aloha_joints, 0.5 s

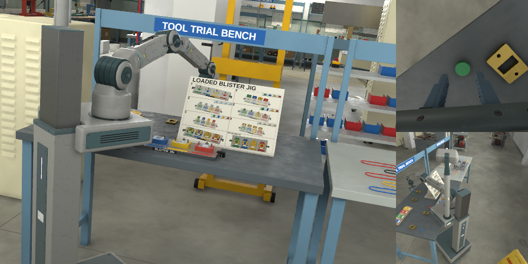R joints -22 68 -13 50 14 63 6, 723 204 897, 0 1 -100, 9 -100 -1, 42. Torso joints 593. Base. Camera -878 -1469 1423, 66 70 -26, 74 -66 11
[-0.389, 1.195, -0.231, 0.873, 0.250, 1.094, 0.098, 0.38, 0.593, 0.000, 0.000, 0.000]

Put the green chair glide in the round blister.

[-0.382, 1.255, -0.223, 0.853, 0.251, 1.055, 0.096, 0.38, 0.593, 0.000, 0.000, 0.000]
